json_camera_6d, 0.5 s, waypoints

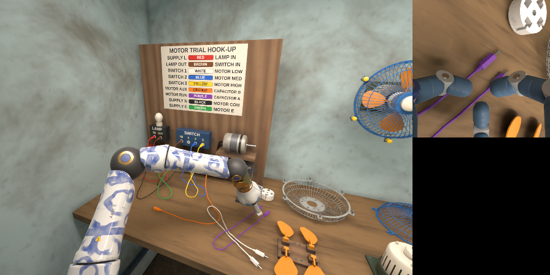R 196 272 744, 40 68 61, 89 -13 -44, 22, tips 0 -19 132, 16 9 133, -17 10 133. Base. Camera 547, 2 -94 -33
{"arm": {"position": [0.196, 0.272, 0.744], "rotation": [0.216, -0.724, 0.655, 0.888, -0.133, -0.439], "gripper": 0.022, "thumb": [0.000, -0.019, 0.132], "index": [0.016, 0.009, 0.133], "middle": [-0.017, 0.010, 0.133]}, "base": [0.000, 0.000, 0.000]}

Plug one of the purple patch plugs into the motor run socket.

{"arm": {"position": [0.215, 0.293, 0.774], "rotation": [0.204, -0.728, 0.654, 0.890, -0.141, -0.434], "gripper": 0.022, "thumb": [0.000, -0.019, 0.132], "index": [0.016, 0.010, 0.133], "middle": [-0.017, 0.010, 0.133]}, "base": [0.000, 0.000, 0.000]}
